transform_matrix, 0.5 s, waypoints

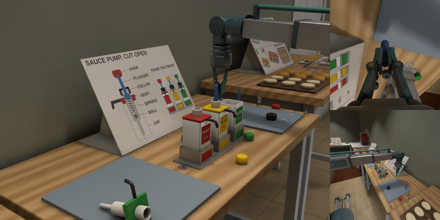R 817 -140 114, 0 0 -100, -95 -33 0, 8. Base. Camera 225 993 425, 57 -77 -29, -80 -59 -1
matrix: 0.327 -0.945 0.005 0.817 -0.945 -0.327 0.002 -0.140 0.000 -0.005 -1.000 0.114; gripper: 0.008
base: 0.000 0.000 0.000

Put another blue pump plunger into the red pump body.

matrix: 0.326 -0.945 0.003 0.776 -0.945 -0.326 0.001 0.049 0.000 -0.003 -1.000 0.204; gripper: 0.000
